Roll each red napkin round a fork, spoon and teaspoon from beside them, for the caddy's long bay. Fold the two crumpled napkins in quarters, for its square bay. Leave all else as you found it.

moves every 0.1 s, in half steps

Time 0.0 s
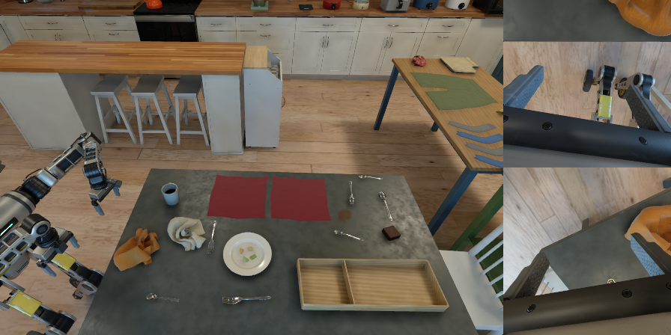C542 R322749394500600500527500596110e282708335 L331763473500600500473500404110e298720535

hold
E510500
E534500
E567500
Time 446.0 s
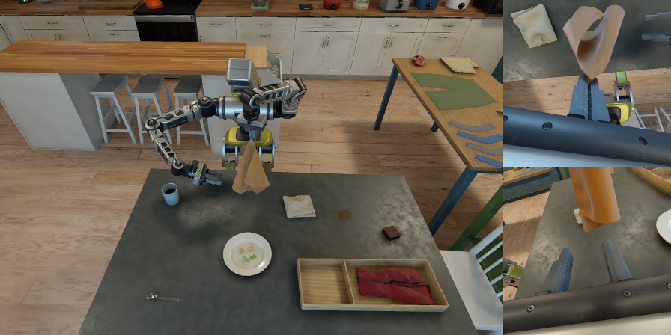C542 R458759509595531494494501400040e367723570 L497696506505599511406500535002e544658550

L500500500500464500500
L502500500502464502500
L502500502502464500500
L500498500500464500500
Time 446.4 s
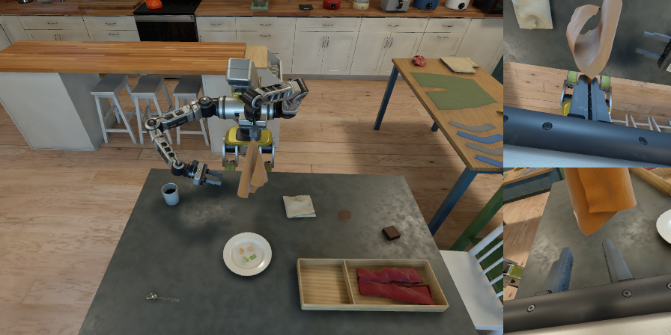C542 R458759509595531494494501400040e367723570 L498696507501599513400500508002e546659549

L500498500500464500500e510504497
R502500500500502498500 L502500500502464500500
R504500499 L502500500502464500500
R504500499500504498500 L500500500500464502500
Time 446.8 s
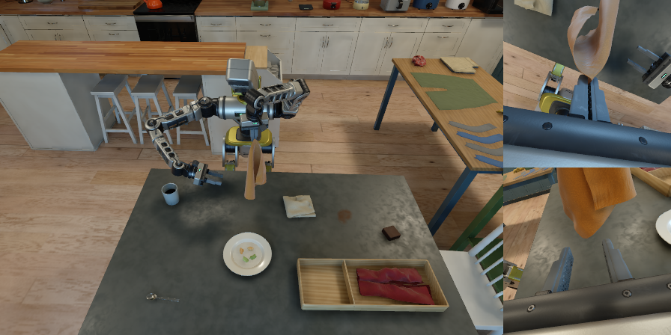C542 R459759509595530493493501400040e367724570 L498696506497599514402500481002e547659549

R508498499499506496500 L500498500500464502500e514502498
R514500498499508494500 L502498500502464500500
R522500499497512494500 L500500500502464500500
R528498498497514492500 L500500500500462500500
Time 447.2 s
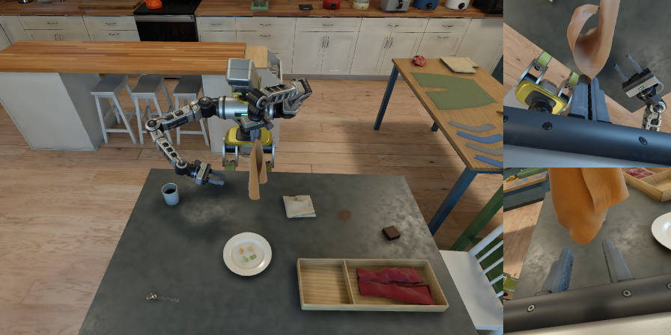C542 R462759509595527487486500401040e367725571 L498696506494599514409500458002e550659549

R534498497499514490500 L500498500500462502500e516504500
R540500496499516490500 L502498500500464502500
R542500496497518490500 L502500500500464500500
R542498496496518488500 L500498500500464500500e512500502
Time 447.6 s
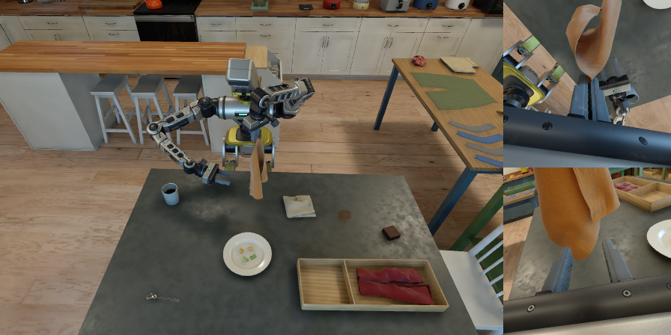C542 R471759508595518473473499404040e368730571 L498695506489599511427500431002e553659550

R538498497497518490500 L500500500502464502500
R532498498499516492500 L500502500502464502500
R524498499499512492500 L500498500500464500500
R514500500497510494500 L500498500500466500500e515500504
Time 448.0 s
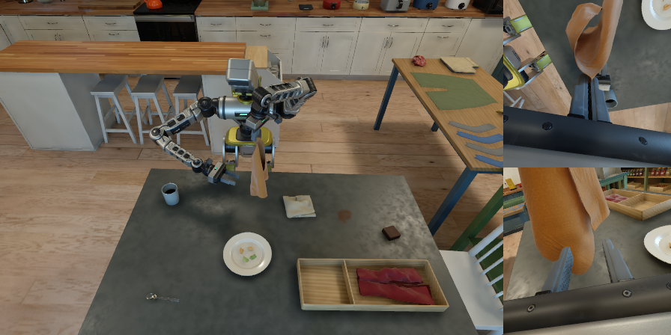C542 R477758507592512463462500407040e371737570 L498695506486599508449500414002e555659551

R506500499497506496500 L500500500500472502500
R504500499500502498500 L502502500500480502500e512506498
L500500500500488500500
R500500500 L500500500
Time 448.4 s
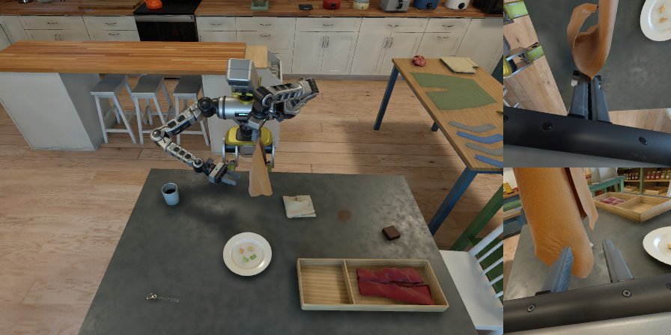C542 R478758507591510461461500408040e371739571 L498695506484598507460500408002e558660551

hold
hold
hold
hold
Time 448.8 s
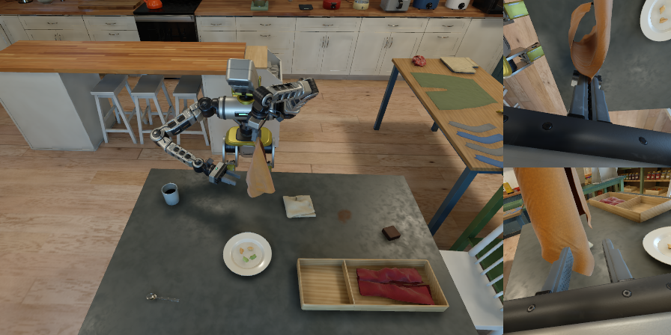C542 R478758507591511461461500408040e371739571 L498695506484599507460500408002e557660551

hold
hold
hold
hold
R505500495500496498490
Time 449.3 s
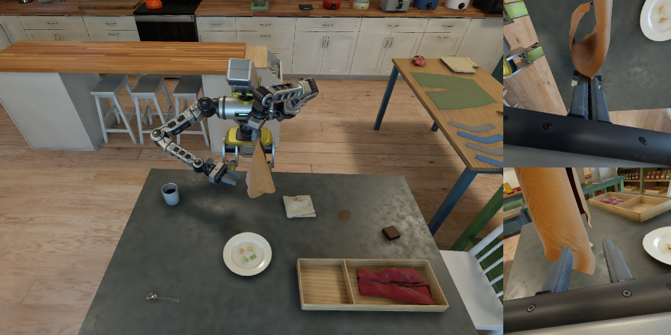C542 R478758507591511461461500408040e371739571 L498695506484599507460500408002e557660551

R510500488500492498500
R516502482499488496500
R521504477499482494500
R521502475499480494500e531502459
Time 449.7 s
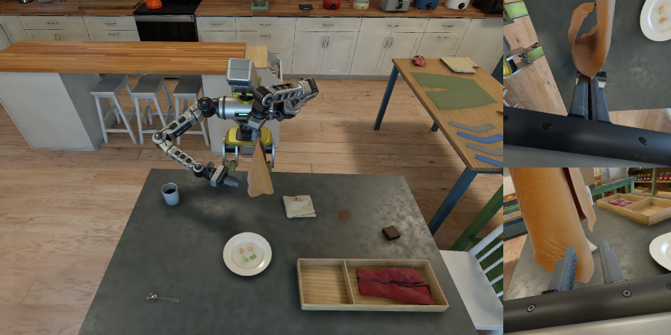C542 R481759503595507470470501405030e375741566 L498695506484599507460500408002e557660551

R521502477499480496500
R521502477499482496500
R521504477499482494500
R523504477497482494500
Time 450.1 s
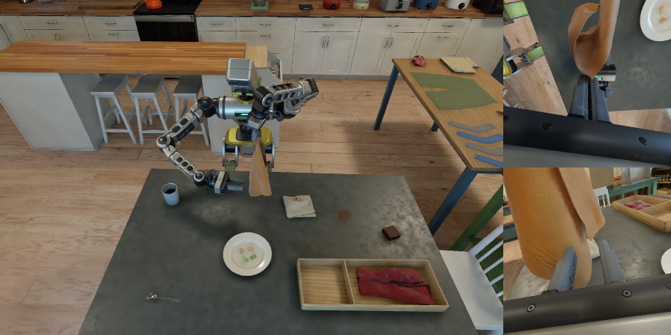C542 R486759498599503484484501401030e383742557 L498695506484599507460500408002e558659551

R525504476497482494500
R529502478499484496500
R529502480500488498500
R526502486500494498500
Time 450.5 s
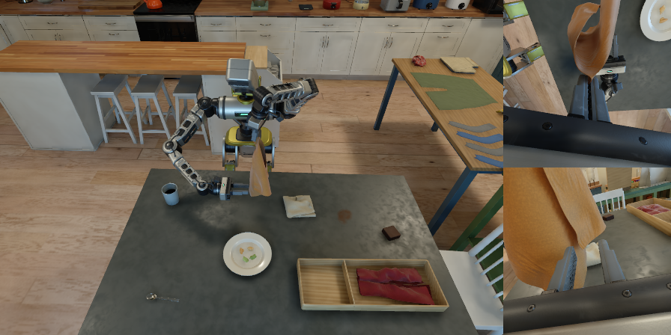C542 R492760493600500497497500400030e393743549 L498695506484599507460500408002e558659551

R519502493
R510500499
hold
R500500500
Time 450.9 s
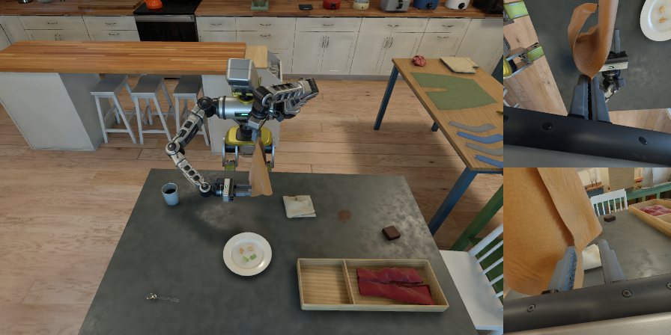C542 R495760492600499497497500400030e395744548 L498695506484599507460500408002e557659551

hold
hold
hold
hold
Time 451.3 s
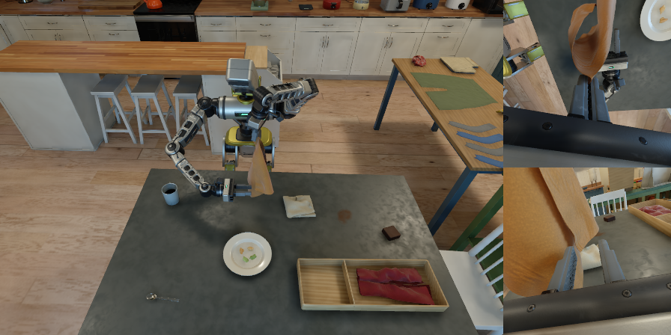C542 R495760492600500497497500400030e395744548 L498695506484599507460500408002e558659551

hold
hold
hold
hold
R503500504
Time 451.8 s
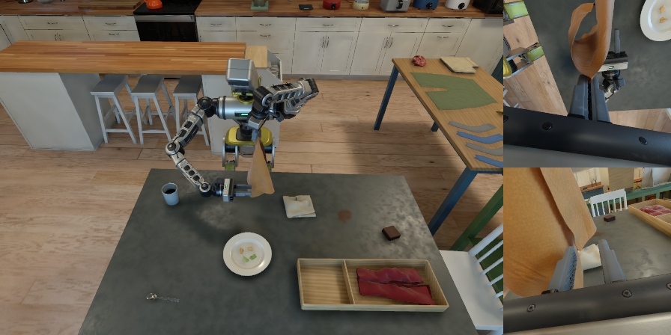C542 R495760492600500497497500400030e395744548 L498695506484599507460500408002e558659551

R505500507
R509500509
R513498508
R517498506
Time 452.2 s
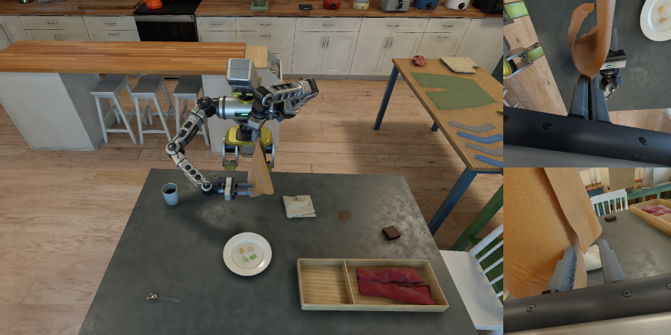C542 R497760494600500497497500400030e395744548 L498695506484599507460500408002e558659551

R521500503500498502500
R520500501
R520500499
R520500499
